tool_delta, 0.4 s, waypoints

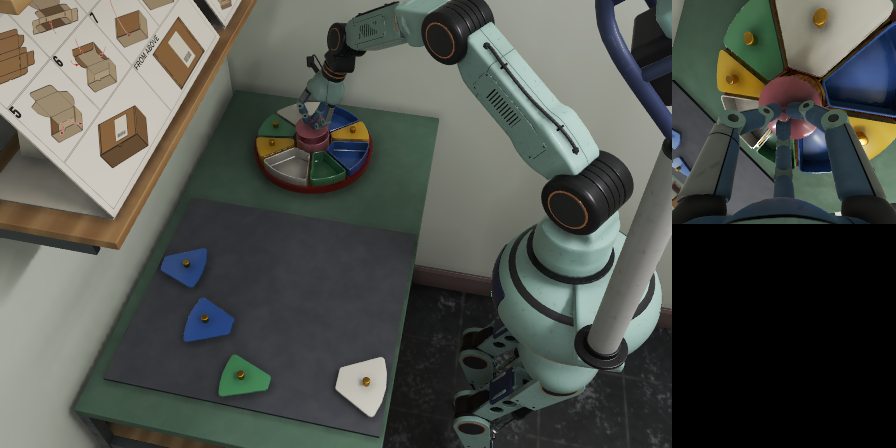R -62 1070 1244, -35 94 0, 94 35 2, 9, tips 0 -12 146, 11 5 145, -12 6 145. Base. Camera 1177, 0 77 64, 100 0 0

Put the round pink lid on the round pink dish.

R497506507505499500491t500514492i484491489m517489489
